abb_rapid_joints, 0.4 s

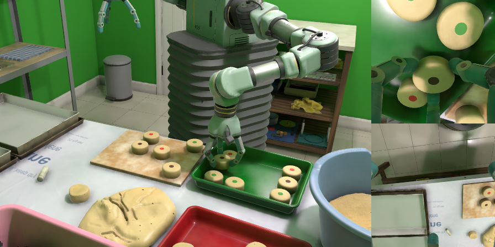R joints 111 21 -83 97 -113 126 125, 449 -55 333, 0 0 -100, 0 100 0, 142, tips 0 -82 147, 71 41 147, -71 41 147. L joints 64 85 -79 105 -123 90 -3, 363 510 44, -1 0 -100, 100 4 -1, 44, tips 0 31 146, 26 -14 146, -26 -14 146. Torso joints 333. Base. Camera 963 1281 649, -47 -76 -45, -86 52 2
T_ROB_R: MoveAbsJ [111.2,20.8,-83.5,96.8,-112.8,125.9,125.0], vmax, fine, tool0;
T_ROB_R: g_MoveTo 142.1;
T_ROB_R: Set_thumb [0.0,-81.8,146.7];
T_ROB_R: Set_index [70.7,40.8,146.7];
T_ROB_R: Set_middle [-70.7,40.8,146.7];
T_ROB_L: MoveAbsJ [63.8,84.7,-79.3,105.1,-123.1,90.4,-3.2], vmax, fine, tool0;
T_ROB_L: g_MoveTo 43.9;
T_ROB_L: Set_thumb [0.0,30.7,146.0];
T_ROB_L: Set_index [25.8,-14.5,145.9];
T_ROB_L: Set_middle [-25.9,-14.4,145.9];
Set_torso [333.0];
Set_base [0.0,0.0,0.0];

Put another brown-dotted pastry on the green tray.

T_ROB_L: MoveAbsJ [61.4,83.7,-80.2,103.9,-122.9,86.3,-1.5], vmax, fine, tool0;
T_ROB_L: g_MoveTo 28.9;
T_ROB_L: Set_thumb [0.0,26.5,144.8];
T_ROB_L: Set_index [21.8,-10.4,144.0];
T_ROB_L: Set_middle [-21.6,-12.0,144.7];
Set_base [-0.1,-0.1,0.0];
